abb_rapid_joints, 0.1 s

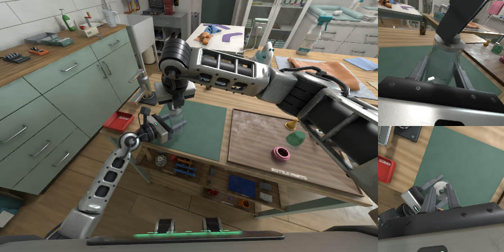R joints 77 11 -77 97 -122 93 64, 465 43 147, 36 11 -93, 30 -95 1, 25. L joints 0 14 -18 109 -120 38 -45, 470 35 69, 65 -73 -21, -75 -66 0, 57. Torso joints 436. Base. Camera 116 -2 460, 63 -1 -78, -2 -100 0
T_ROB_R: MoveAbsJ [77.2,10.8,-77.0,97.0,-121.6,92.6,63.5], vmax, fine, tool0;
T_ROB_R: g_MoveTo 24.7;
T_ROB_L: MoveAbsJ [0.5,14.3,-17.9,109.4,-119.9,37.6,-45.0], vmax, fine, tool0;
T_ROB_L: g_MoveTo 57.0;
Set_torso [435.9];
Set_base [0.0,0.0,0.0];

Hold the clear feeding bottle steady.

T_ROB_R: MoveAbsJ [76.8,10.8,-77.3,97.0,-122.1,92.1,63.6], vmax, fine, tool0;
T_ROB_R: g_MoveTo 0.4;
T_ROB_L: g_MoveTo 46.9;
